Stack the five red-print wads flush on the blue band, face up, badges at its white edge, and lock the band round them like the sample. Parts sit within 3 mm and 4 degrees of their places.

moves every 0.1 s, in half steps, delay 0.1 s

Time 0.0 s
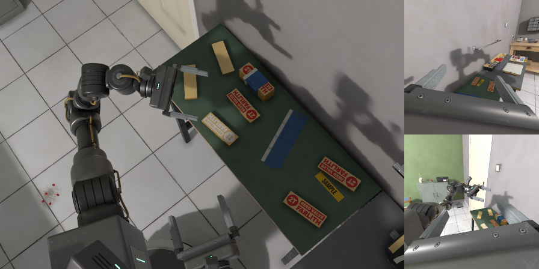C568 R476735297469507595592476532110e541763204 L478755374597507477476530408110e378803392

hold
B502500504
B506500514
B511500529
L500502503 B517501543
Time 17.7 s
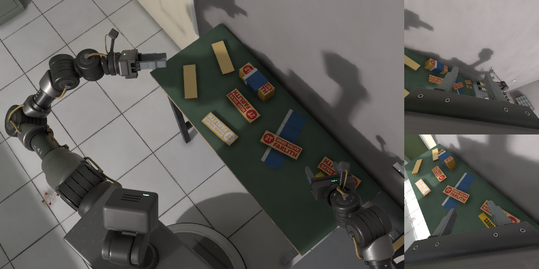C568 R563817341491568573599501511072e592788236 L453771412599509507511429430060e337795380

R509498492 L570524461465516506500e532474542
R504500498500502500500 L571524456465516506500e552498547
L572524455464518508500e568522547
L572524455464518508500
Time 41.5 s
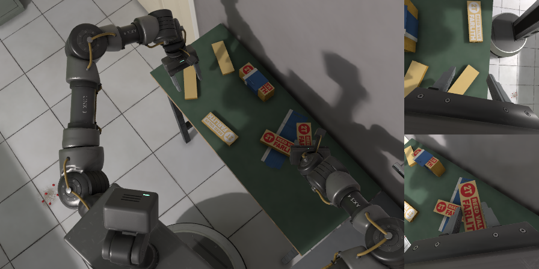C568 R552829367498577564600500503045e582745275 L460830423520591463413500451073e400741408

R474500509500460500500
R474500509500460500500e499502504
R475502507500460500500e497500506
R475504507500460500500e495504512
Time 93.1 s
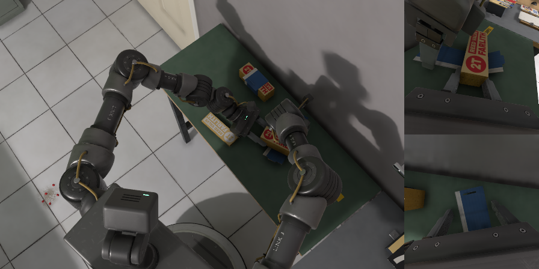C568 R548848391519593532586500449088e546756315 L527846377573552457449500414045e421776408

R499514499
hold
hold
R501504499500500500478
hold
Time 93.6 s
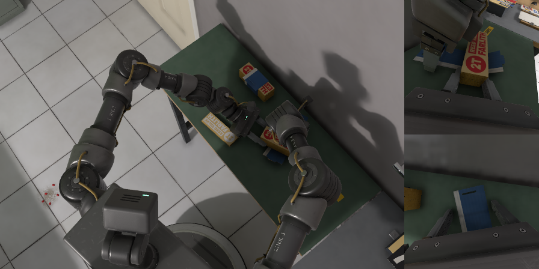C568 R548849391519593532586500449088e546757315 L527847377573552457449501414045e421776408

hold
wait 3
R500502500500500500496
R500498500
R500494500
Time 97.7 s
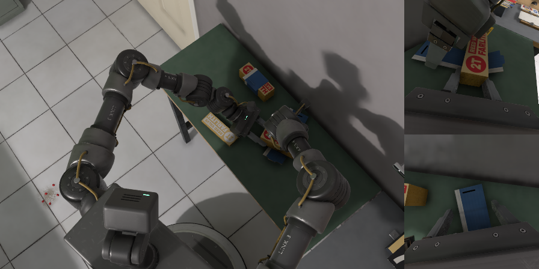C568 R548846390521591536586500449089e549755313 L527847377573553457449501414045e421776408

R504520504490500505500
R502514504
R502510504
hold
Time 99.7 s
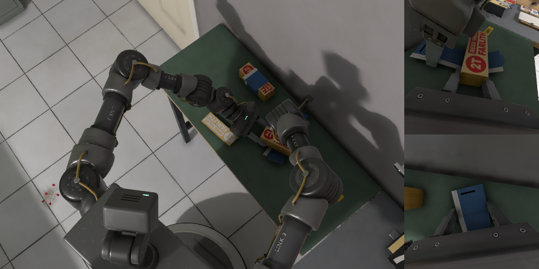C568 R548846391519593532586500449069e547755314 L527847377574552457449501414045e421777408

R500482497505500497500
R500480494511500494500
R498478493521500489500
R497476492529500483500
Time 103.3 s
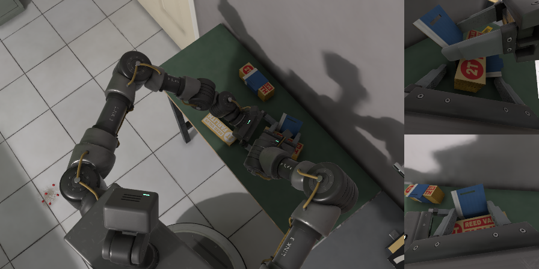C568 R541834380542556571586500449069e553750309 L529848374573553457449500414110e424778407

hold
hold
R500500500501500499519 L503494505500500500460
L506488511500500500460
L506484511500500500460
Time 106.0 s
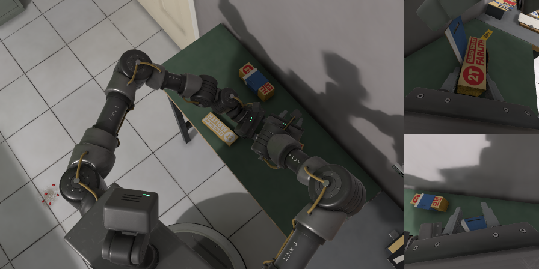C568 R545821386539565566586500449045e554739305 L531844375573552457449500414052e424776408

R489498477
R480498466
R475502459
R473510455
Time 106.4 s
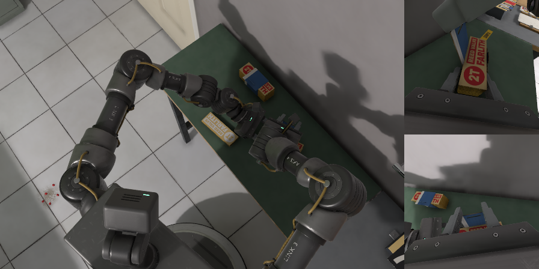C568 R542821381539564566586500449045e554737305 L531844375573553456449500414052e424776408

R475520456
R476530460
R480534466
R481538470
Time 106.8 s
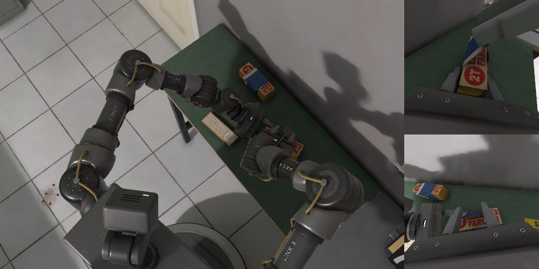C568 R537824372539564566586500449045e552739307 L531844375573552456449500414052e424776408

R486540477
R492536485e485522516
R497526492
R498516496
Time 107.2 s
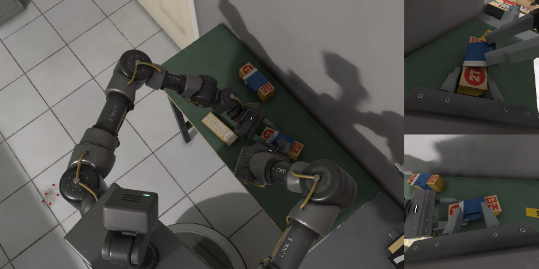C568 R534832368539564566586500449045e550743310 L531844375573552457449500414052e424775408

R499508499
R500504500
hold
hold
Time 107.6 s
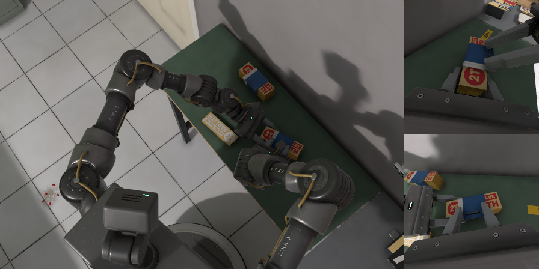C568 R534834368539565566586500449045e550744310 L531844375573552457449500414052e424776408

hold
R500502500
R500506500
R500508500
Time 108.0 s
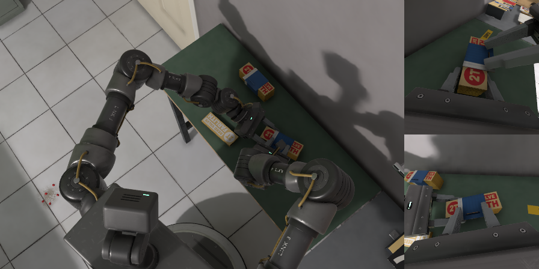C568 R534834368539564566586500449045e550745310 L531844375573553457449500414052e424775408

R500506500
hold
R500504500
R500494500
R500482500
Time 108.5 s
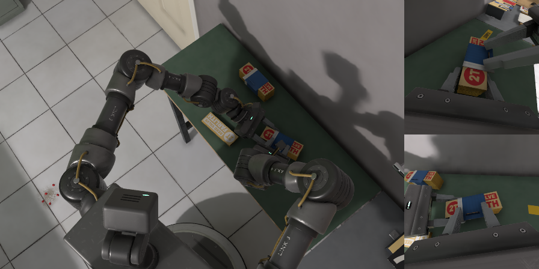C568 R534834368539564566586500449045e550745310 L531844375573552457449500414052e424776408

R500474500
R500474500
hold
R501494499
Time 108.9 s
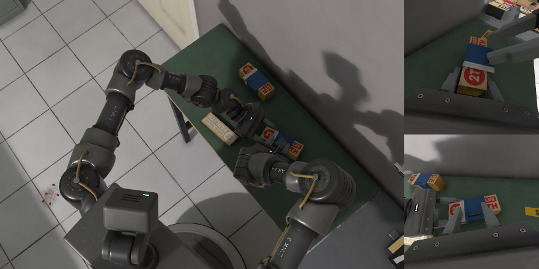C568 R534829368539565566586500449045e550741309 L531844375573552457449500414052e424776408

hold
R500498500
hold
L500500500500500500491
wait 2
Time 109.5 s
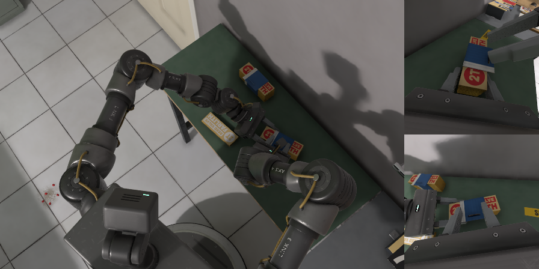C568 R534829368539565566586500449045e550741309 L531844375573552457449500414051e424776408

hold
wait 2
R500500500501500499536 L500500500499500501531
hold
R500500500500500500500
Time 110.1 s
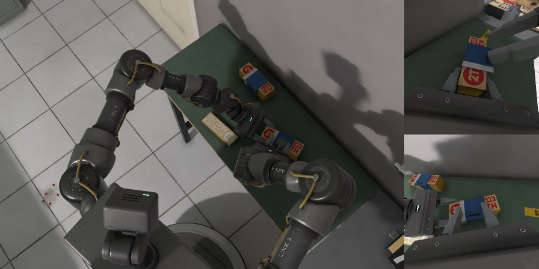C568 R534829368539564566586500449045e549741309 L531844375573553457449500414056e424775408

hold
hold
hold
R500496500 L497498500
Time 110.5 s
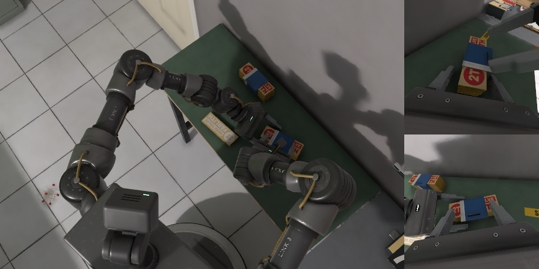C568 R534829368539564566586500449081e550741309 L531844375573553456449500414080e424775408

R500492500 L492496503
R501480496 L485488508
R501470490 L477482514
R503460479 L467472519
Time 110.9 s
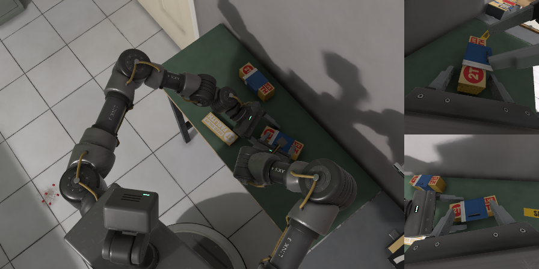C568 R535827368539564566586500449081e550738308 L529843376573553456449500414080e421774409

R508454461 L459462522
R508452449e493434475 L452452527
R512454441e481422473 L446444530
R510464447e484436475 L445442531
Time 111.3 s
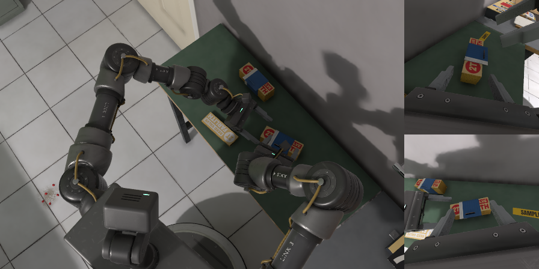C568 R536818360539564566586500449081e549726303 L520835381573553457449500414080e410767411

R508474458 L448446531
R504486477 L460456524
L473470516
R501500499 L485482508
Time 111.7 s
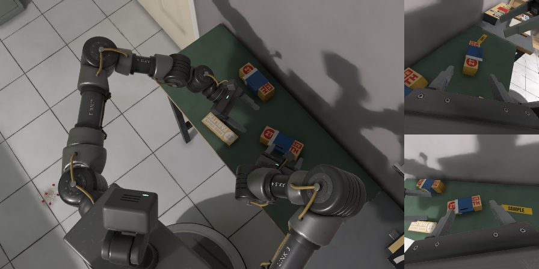C568 R537813352539564566586500449081e548720300 L511824387573553457449500414080e400761411

L492492503
hold
hold
hold
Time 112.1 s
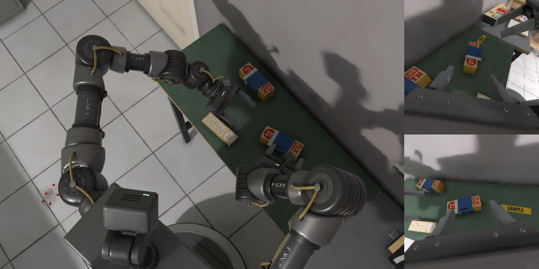C568 R537813352539564566586500449081e548720300 L509823388573553456449500414080e399760411

hold
hold
hold
hold
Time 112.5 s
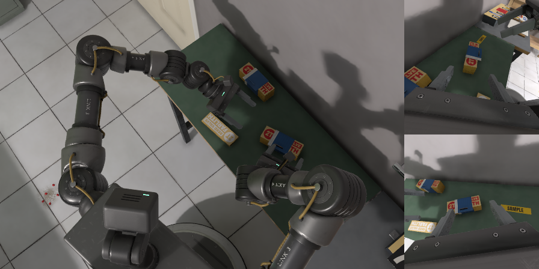C568 R537813352539564566586500449081e548721300 L509823388573553456449500414080e399760411

hold
hold
hold
hold
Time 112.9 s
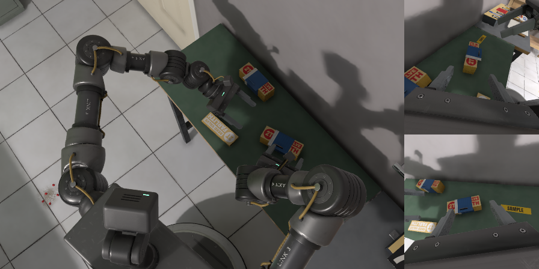C568 R537813352539564566586500449081e548721300 L509823388573553456449500414080e399760411

done
